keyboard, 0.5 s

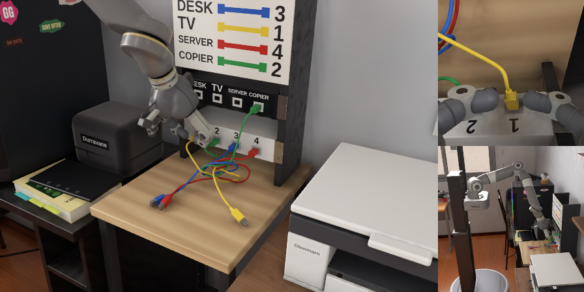R -62 414 894, 28 90 32, -75 -1 66, 25, tips 0 -25 158, 30 115 165, 0 23 160, -30 118 162. Camera 495, 0 44 90, 100 0 0

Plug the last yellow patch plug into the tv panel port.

> a21 r12 s45 e3 x1 index 0 2 -3 middle 0 -1 0 ring 0 4 -4
